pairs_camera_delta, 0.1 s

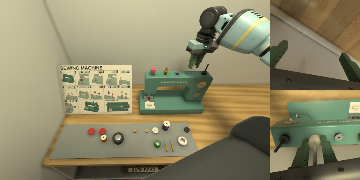R 294 -123 588, -1 73 68, -98 13 -16, 25. L -318 909 517, -12 74 67, 37 65 -66, 110. Base. Head -22 43. Camera 1389, 0 -73 -68

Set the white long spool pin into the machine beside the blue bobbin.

R: position x=+3 y=-10 z=+8 rotation rx=+0.5 ry=+0.0 rz=-0.7 grip=-9 | L: position x=+0 y=+0 z=+0 | base forward=+0 left=+0 turn_left=+0.0
